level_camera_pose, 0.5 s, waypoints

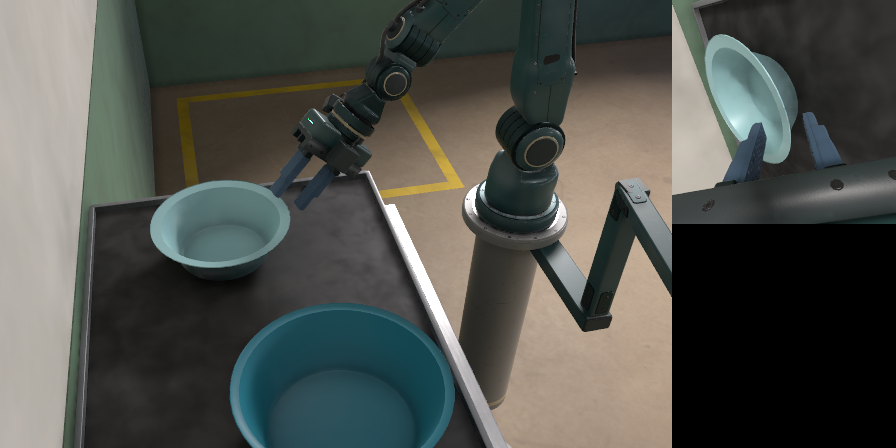R -63 642 855, -63 72 -29, 65 70 30, 40. Camera 1679, 0 63 77, 100 0 0
R484661464437572471565570530040

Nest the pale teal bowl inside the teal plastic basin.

R478668462437572471565570530040
